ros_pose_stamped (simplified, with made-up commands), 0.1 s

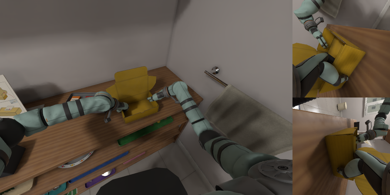R 566 -179 889, 61 16 -78, -21 98 3, 5, tips 12 41 101, 18 59 105, 4 60 103. L 511 27 879, 29 15 -95, -21 97 9, 3, tips 11 -25 104, 17 -40 104, 2 -42 103. Base. Head -13 43. Camera 112 -20 1420, 66 -17 -74, -23 -97 2
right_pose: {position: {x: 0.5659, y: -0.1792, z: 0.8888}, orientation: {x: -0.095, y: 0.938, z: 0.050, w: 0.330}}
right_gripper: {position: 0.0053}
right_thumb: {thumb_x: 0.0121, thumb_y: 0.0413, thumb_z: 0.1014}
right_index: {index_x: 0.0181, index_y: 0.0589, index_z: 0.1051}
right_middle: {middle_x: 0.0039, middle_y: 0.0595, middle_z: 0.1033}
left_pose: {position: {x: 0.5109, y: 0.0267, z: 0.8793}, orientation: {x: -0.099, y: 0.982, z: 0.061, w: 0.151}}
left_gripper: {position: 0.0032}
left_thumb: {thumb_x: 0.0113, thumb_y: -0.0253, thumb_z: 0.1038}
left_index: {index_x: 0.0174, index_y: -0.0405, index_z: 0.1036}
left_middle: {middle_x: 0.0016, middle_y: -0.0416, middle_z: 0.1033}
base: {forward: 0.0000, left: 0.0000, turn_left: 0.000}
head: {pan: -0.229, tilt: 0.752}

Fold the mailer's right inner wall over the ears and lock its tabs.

right_pose: {position: {x: 0.5654, y: -0.1741, z: 0.8838}, orientation: {x: -0.098, y: 0.935, z: 0.050, w: 0.337}}
right_gripper: {position: 0.0000}
right_thumb: {thumb_x: 0.0189, thumb_y: 0.0717, thumb_z: 0.0787}
right_index: {index_x: 0.0173, index_y: 0.0426, index_z: 0.1001}
right_middle: {middle_x: 0.0039, middle_y: 0.0557, middle_z: 0.1025}
left_pose: {position: {x: 0.5117, y: 0.0237, z: 0.8798}, orientation: {x: -0.097, y: 0.982, z: 0.058, w: 0.151}}
left_gripper: {position: 0.0000}
left_thumb: {thumb_x: 0.0145, thumb_y: -0.0624, thumb_z: 0.0836}
left_index: {index_x: 0.0147, index_y: -0.0144, index_z: 0.0838}
left_middle: {middle_x: 0.0047, middle_y: -0.0320, middle_z: 0.0968}
base: {forward: 0.0000, left: 0.0001, turn_left: 0.000}
